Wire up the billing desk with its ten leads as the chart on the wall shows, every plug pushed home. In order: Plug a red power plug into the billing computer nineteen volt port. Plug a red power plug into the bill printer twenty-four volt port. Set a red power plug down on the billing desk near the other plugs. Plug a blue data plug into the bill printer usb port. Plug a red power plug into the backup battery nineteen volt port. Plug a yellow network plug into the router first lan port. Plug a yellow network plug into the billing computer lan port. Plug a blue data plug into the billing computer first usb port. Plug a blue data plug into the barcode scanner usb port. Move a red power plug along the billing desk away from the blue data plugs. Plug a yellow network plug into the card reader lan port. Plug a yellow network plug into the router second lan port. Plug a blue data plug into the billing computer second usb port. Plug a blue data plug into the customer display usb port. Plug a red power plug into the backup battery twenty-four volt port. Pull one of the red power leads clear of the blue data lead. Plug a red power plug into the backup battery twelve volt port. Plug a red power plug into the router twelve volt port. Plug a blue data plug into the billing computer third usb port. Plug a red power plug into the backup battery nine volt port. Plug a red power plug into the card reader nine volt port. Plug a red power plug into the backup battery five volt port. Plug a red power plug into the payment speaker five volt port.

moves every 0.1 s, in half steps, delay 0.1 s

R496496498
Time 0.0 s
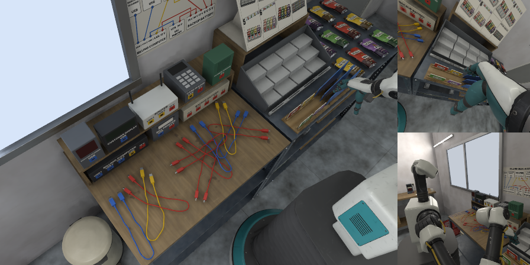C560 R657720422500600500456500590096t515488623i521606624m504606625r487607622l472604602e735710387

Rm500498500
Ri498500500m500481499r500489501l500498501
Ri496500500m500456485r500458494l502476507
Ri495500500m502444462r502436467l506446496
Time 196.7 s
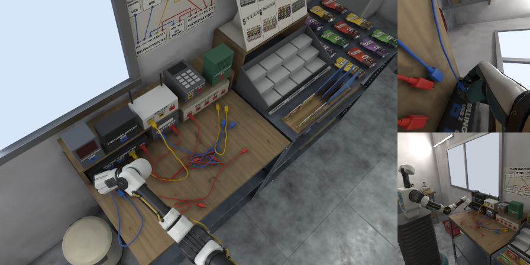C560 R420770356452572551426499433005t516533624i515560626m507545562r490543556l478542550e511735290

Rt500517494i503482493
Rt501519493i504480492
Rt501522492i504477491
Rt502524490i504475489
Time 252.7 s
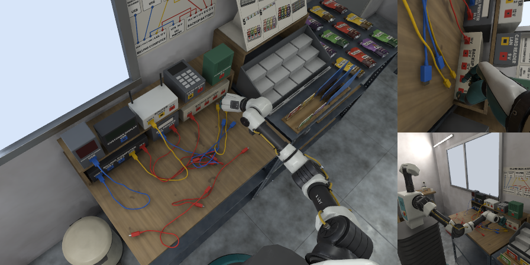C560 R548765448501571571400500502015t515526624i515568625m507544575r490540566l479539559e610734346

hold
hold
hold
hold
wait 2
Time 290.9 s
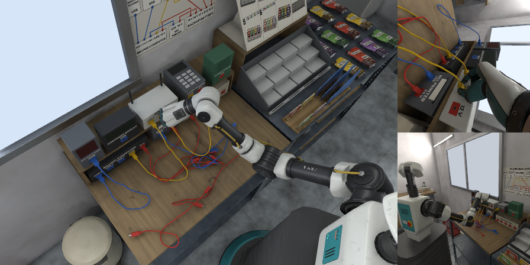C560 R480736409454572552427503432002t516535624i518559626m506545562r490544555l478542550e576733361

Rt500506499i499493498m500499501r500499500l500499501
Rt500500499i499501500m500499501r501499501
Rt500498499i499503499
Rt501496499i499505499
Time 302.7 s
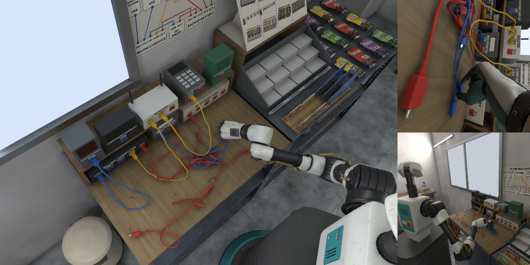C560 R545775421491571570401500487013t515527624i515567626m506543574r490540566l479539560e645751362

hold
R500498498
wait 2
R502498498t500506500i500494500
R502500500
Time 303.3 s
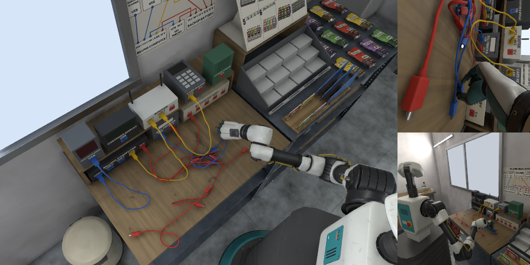C560 R544776421491571570401500487013t515527624i515566626m506543574r490540566l479539560e644751361

R502500500i500494500
Rt500505500i501493500
R502500498t500505500i501493500
Rt500505499i501492498r500500499
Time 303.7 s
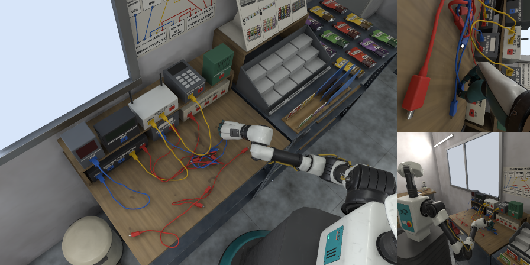C560 R544776421490571570401500487005t515533625i515562627m506543574r490540566l479539560e645751361

Rt502515494i503483493m500500497r500500497l500500498
Rt503524490i505474488l501500497
Rt503527488i505473487m500500497r500500497
Rt503527489i505473488m500500497r500500497l501501497
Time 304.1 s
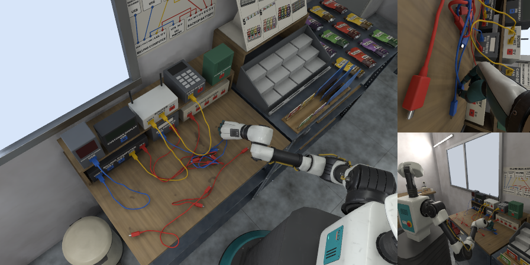C560 R545776421490571570401500487003t515534624i516560626m506544572r490540563l479539557e645751361

Rm500500497r500500497
Rm500500497r500500497l500500498
Rm500500497r500500497l500500498
R502492498504502498500
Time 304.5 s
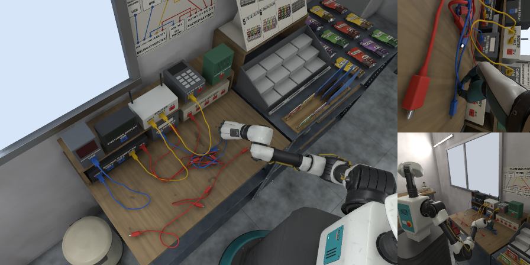C560 R545776421490571570401500487003t515534624i516560626m506544568r490540560l479540554e645751362

R500476498510504495500t504526489m500500497r500501497l500501498
R498452496516506496500t504523491i504476490m500500497l500501498
R495430494520508496500t503515495i502483494m500500497l500501498
R493414489520510500500t502512496i502487495m500500497r500501499
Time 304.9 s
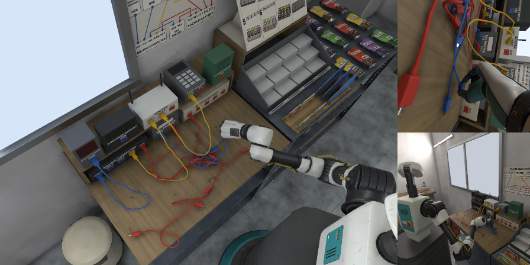C560 R545770421494565575401503490003t515534624i515560626m506544565r490541557l478541552e643752360

R488402481519514504500m500501498l500501499
R484396476515514511500r500501499
R479392470512514515500t502514496i503485495r499501499
R477390466508514519500t501513496i502487496r499501499
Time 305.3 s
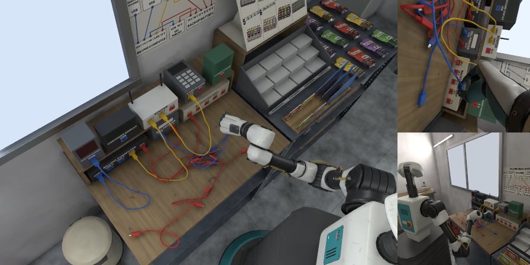C560 R542747417498555583400497500004t515533624i516560626m507545563r490542556l478542551e631757354

R476392462504514524500t502514496i502485495r499502499
R476392462501512528500t502513496i502487496
R478392462499510530500r500501500
R478394462499508530500
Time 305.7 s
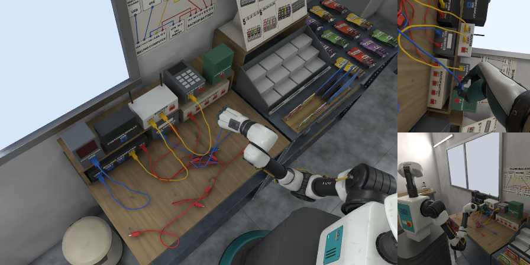C560 R537726410495554584403479508004t515533624i516560626m507545563r489543556l478542551e612759345

R478392462497506532500
R480392462497502534500
R480392464497498534500
R480394464497496534500
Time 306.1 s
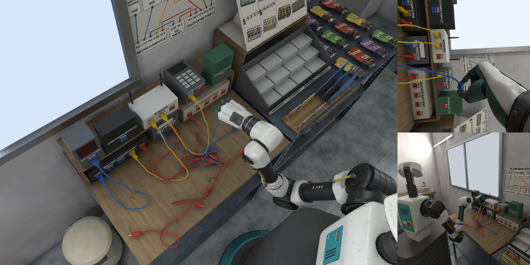C560 R532704402484554583411457511004t515533624i517560626m507545563r490543556l478542551e593755338

R478394464497494534500
R480394464499492534500
R480394464501488534500
R480394464503486534500
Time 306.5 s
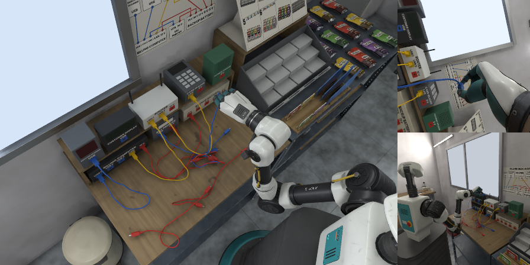C560 R527683395467549581423437507004t515533624i517560626m507545563r490543556l478542551e577746333

R482394464505482532500
R482396462507480531500
R482396462509480531500
R484398461511478529500t502514496i501485495
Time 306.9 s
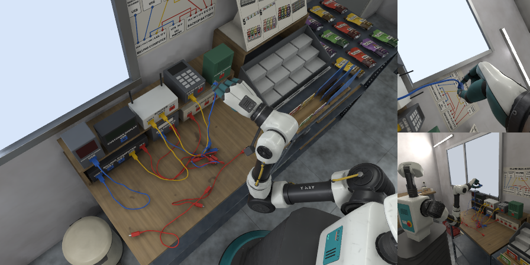C560 R523664389449538577437423497004t515533624i517560626m507545563r490543556l478542551e568738331

R486402459511476527500t503513496i501486495
R486406455511474527500
R485414451511472525500t503515495i502486495
R485426445510468523500
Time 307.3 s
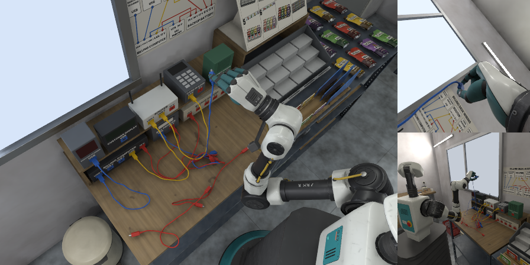C560 R519642379429520568456412480005t516533624i516559626m507545563r490543556l478542551e560728332

R484440437508466519500t502518494i503484494
R483454433504464516500t502521493i503481493
R483466433501464512500t503523491i504479491
R486472435501466510500t503525490i504476490
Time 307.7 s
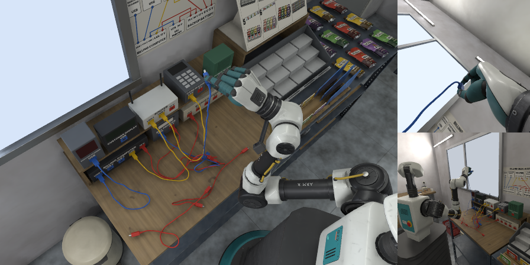C560 R515633368415510552471409469004t516533624i516559626m507545563r490543556l478542551e557724331

R488478439501468508500t504528489i505474488
R493482446503474506500t504527489i503473488
R497488454502478504500t505524490i502476489
R498492464502484502500t505527488i505474488
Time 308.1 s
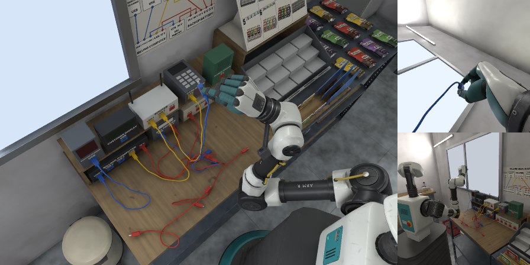C560 R512629356406505534482408464004t515534624i516559626m507545563r490543556l478542551e556723329

R500494480t504520493i504481493
Rt503513496i501487496
hold
hold
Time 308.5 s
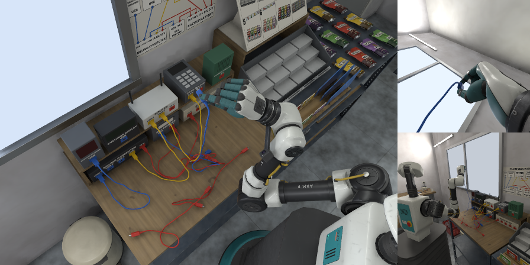C560 R512629353404504529485409462004t516533624i516560626m507545563r490543556l478542551e556722328

hold
hold
hold
hold
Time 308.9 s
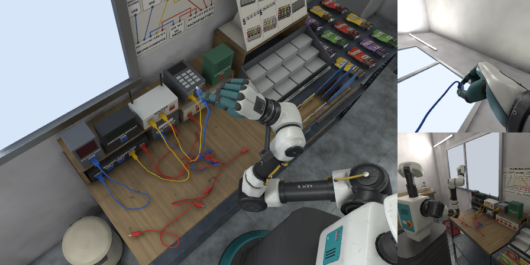C560 R512629353404504529485409462004t516533624i515560626m507545563r490543556l478542551e556722328

hold
hold
hold
hold
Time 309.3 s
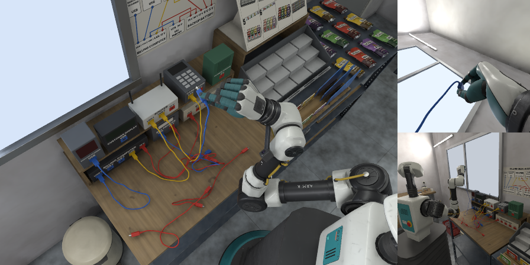C560 R512629353404504529485409462004t517533624i515560626m507545563r490543556l478542551e556722328

hold
Rt501513496
hold
hold
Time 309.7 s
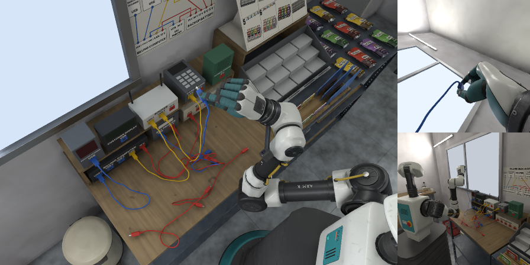C560 R512629353404504529485409462004t516533624i515560626m507545563r490543556l478542551e556722328

hold
hold
hold
hold
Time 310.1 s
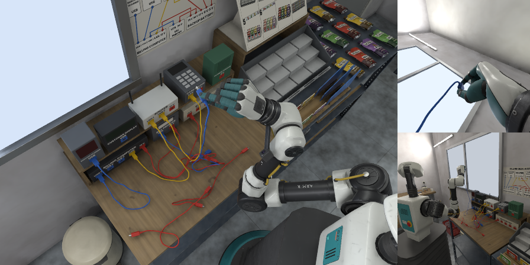C560 R512629353404504529485409462004t516533624i515560626m507545563r490543556l478542551e556722328

hold
hold
hold
hold
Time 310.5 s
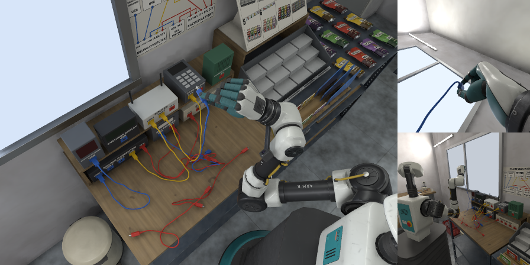C560 R512629353404504529485409462004t516533624i515560626m507545563r490543556l478542551e556722328

hold
hold
hold
hold
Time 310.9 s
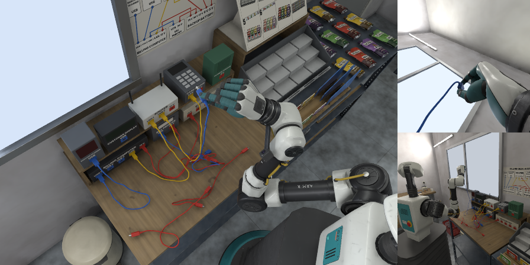C560 R512629353404504529485409462004t516533624i515560626m507545563r490543556l478542551e556722328

hold
Rt500513496
hold
hold
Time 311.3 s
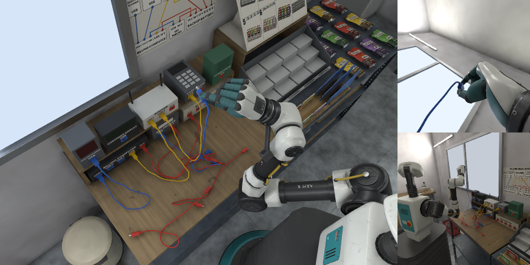C560 R512629353404504529485409462004t515533624i515560626m507545563r490543556l478542551e556722328

hold
hold
hold
hold
hold
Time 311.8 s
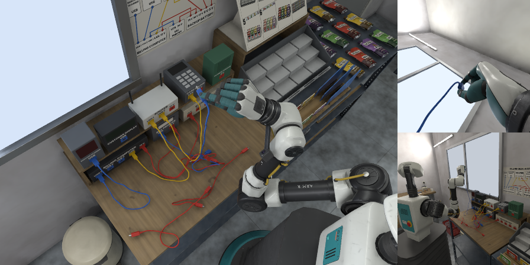C560 R512629353404504529485409462004t515533624i515560626m507545563r490543556l478542551e556722328

hold
R506496501499502494500
R511494505499506490500
R519488504496508484500
R522484502494508478500
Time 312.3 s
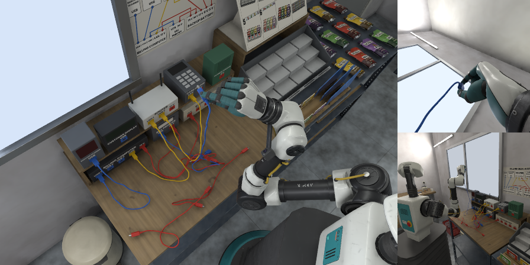C560 R513629354405508530481409463004t515533624i515560626m507545563r490543556l478542551e555721329

R530480499489508475500t502514496i502485495
R534476501485508473500t503517494i503482493
R542472502480510478500t503520493i503480492
R547470505475512486500t504523492i504478491
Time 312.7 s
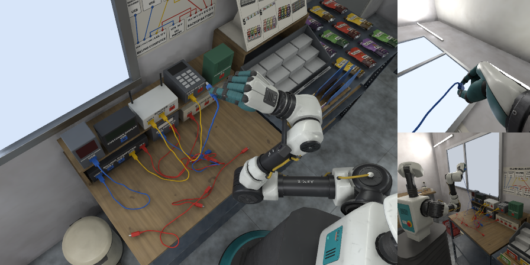C560 R518626355409525534464411471004t515533624i516559626m507545563r490543556l478542551e549707331

R549472503472512497500t504526490i505476489
R545476504472510505500t504528489i505474488
R538478502475510511500t504525491i505477490
R534480503481510512500t504522492i504480492
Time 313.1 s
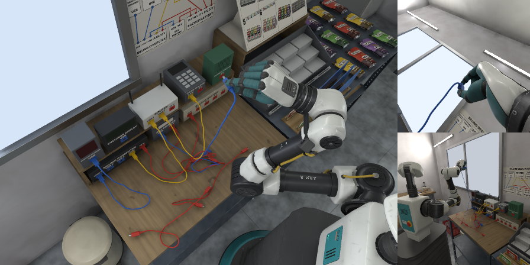C560 R529621357413535535460409493004t515533624i516559626m507545563r490543556l478542551e546693330

R532482501487510509500t503519493i503483493
R530484501489508509500t502514496i502488496
R520488498
hold
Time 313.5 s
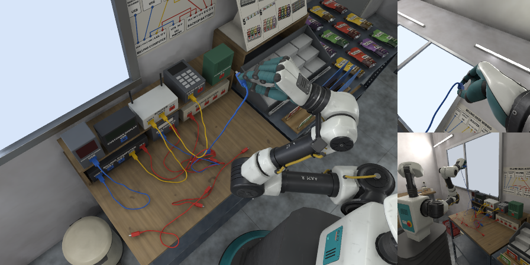C560 R535618358413533536466406505004t515533625i516559626m507545563r490543556l478542551e545690328

Rt503514496
hold
hold
hold
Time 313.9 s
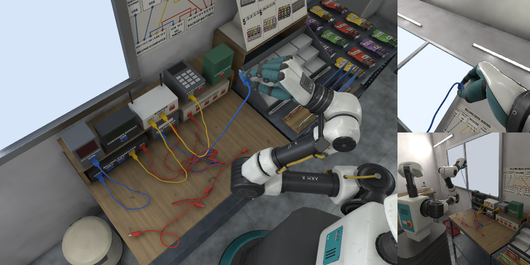C560 R535618359413533537467406505005t515533625i516559626m507545563r490543556l478542551e545689328

hold
hold
hold
hold
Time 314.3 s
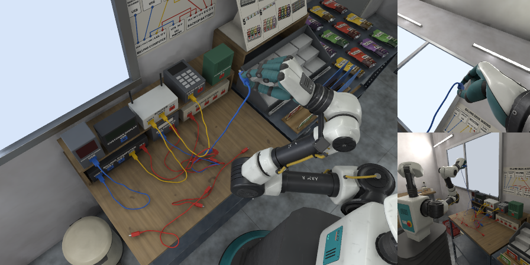C560 R535618359413533537466406505005t515533625i516559626m507545563r490543556l478542551e545689328

hold
hold
hold
hold
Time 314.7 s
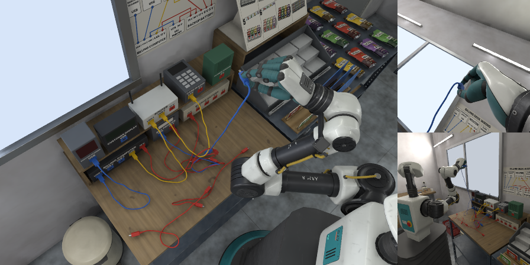C560 R535618359413533537466406505005t515533625i516559626m507545563r490543556l478542551e545689328

hold
hold
hold
hold
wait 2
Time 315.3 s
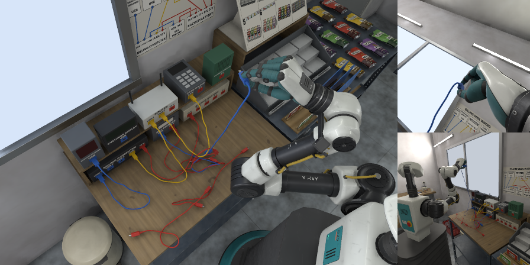C560 R535618359413533537466406505005t515533625i516559626m507545563r490543556l478542551e545689328

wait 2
R507498507500506500500
R512502519500512498500
R519504532500520496500
R524504540498524496500
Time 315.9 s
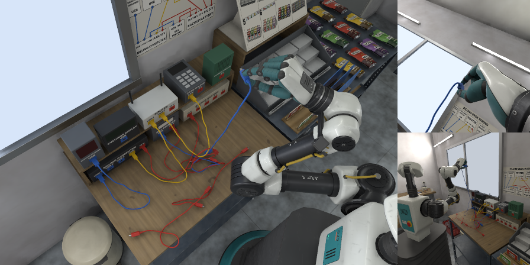C560 R536619362415534541466406507005t516533625i516559626m507545563r490543556l478542551e545690330

R529504547498530496500
R531506553499534494500
R532508555501536492500
R532508559501538490500
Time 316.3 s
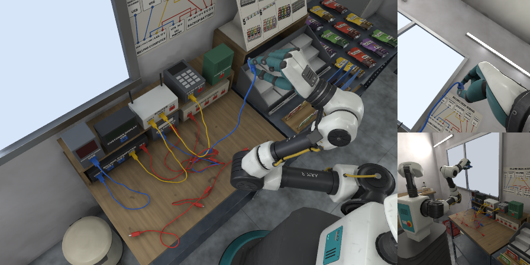C560 R542621373427537558465408515005t516533625i516560626m507545563r490543556l478542551e546690336

R532506559501538490500t501516495i502486495
R532506557501536490500t501514495i502488496
R532508557501536490500
R532508557501536488500
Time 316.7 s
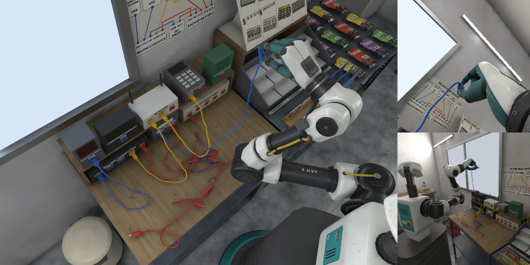C560 R549623387447541574463410524004t515533624i516560626m507545563r490543556l478542551e548692343

R530510557503536486500i502487496
R526512556502534484500
R519520550498530482500t502515495i503486495
R514526545496528480500t501513496i502487495
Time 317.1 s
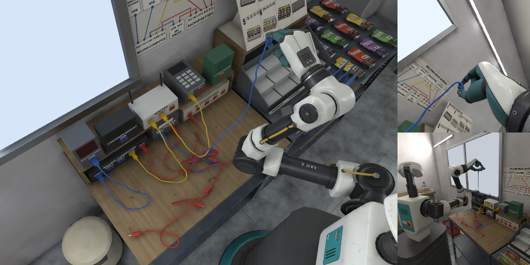C560 R555626398468544584461413531004t515533624i515560626m507545563r490543556l478542551e551695350

R508532535496522480500
R503532528496518480500
R500530524494514482500
R502524518495510486500
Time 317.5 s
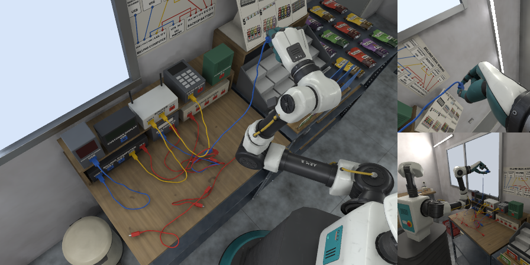C560 R557633407489550586456420541004t515533624i516560626m507545563r490543556l478542551e555701356

R503514508497506492500
R502504500
hold
hold
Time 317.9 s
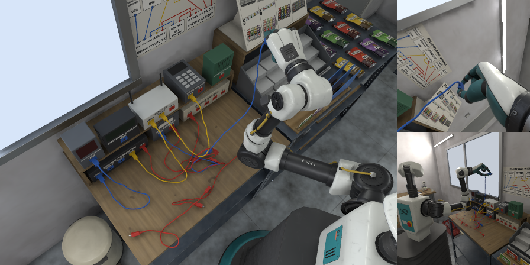C560 R557637410497552585453424545004t515533624i516560626m507545563r490543556l478542551e557704358

hold
hold
hold
R507498505500504498500
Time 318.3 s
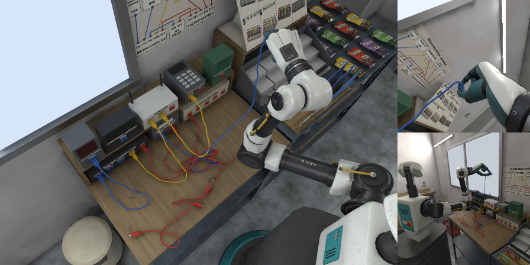C560 R557637410496552585453424545004t515533624i516560626m507545563r490543556l478542551e557704358

R514500515501508494500
R526500524501514492500
R537498529503520490500
R546496534505524485500
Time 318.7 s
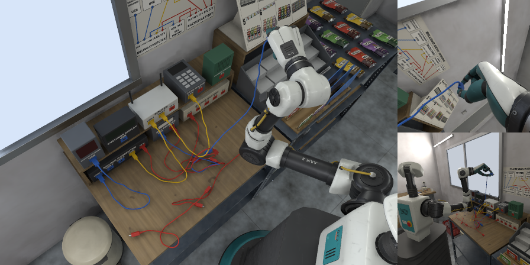C560 R562637415507552585453426548004t515533624i516560626m507545563r490543556l478542551e560705363

R550496537504526483500
R550496537502526482500
R546498536502526484500
R541500530500522484500
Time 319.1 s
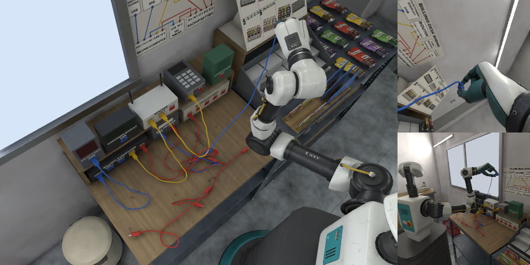C560 R573637424529548583454431555004t515533624i516560625m507545563r490543556l478542551e568706373

R535500525501518486500
R528498521501516488500
R524498516499514490500
R515496507499508494500
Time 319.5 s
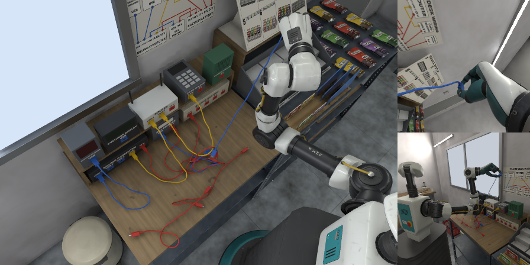C560 R579638429542545579455435561004t515533624i516560625m507545563r490543556l478542551e574707378

R506496499
hold
hold
hold
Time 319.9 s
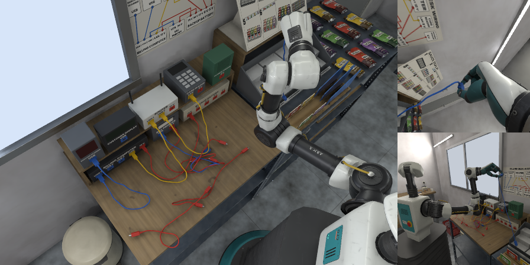C560 R580638429544544578455436562004t515533624i516560625m507545563r490543556l478542551e574707379

hold
hold
hold
hold
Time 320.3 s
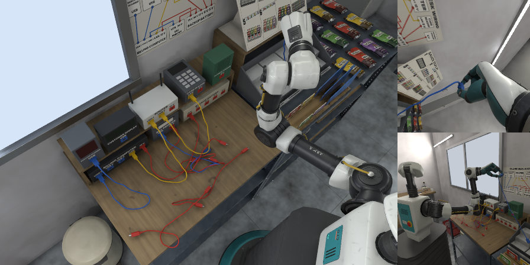C560 R580638429544544578455436562004t515533624i516560625m507545563r490543556l478542551e574707379

hold
hold
hold
hold
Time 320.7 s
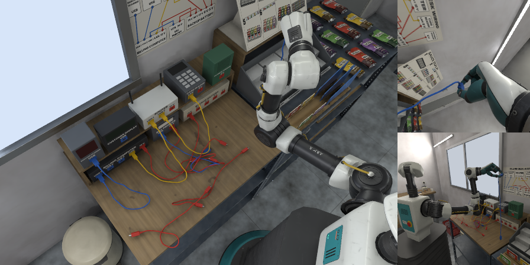C560 R580638429544544578455436562004t515533624i516560625m507545563r490543556l478542551e574707379

hold
hold
hold
hold
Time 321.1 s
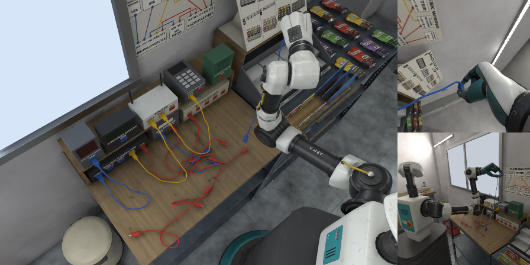C560 R580638429544544578455436562004t515533624i516560625m507545563r490543556l478542551e574707379

hold
hold
hold
hold
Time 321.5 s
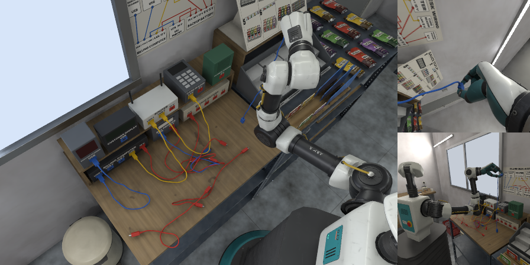C560 R580638429543544578455436562004t515533624i516560625m507545563r490543556l478542551e574707379

hold
hold
hold
hold
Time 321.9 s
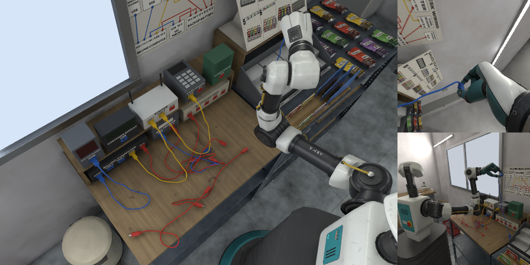C560 R580638429544544578455436562004t515533624i516560625m507545563r490543556l478542551e574707379

hold
hold
hold
hold
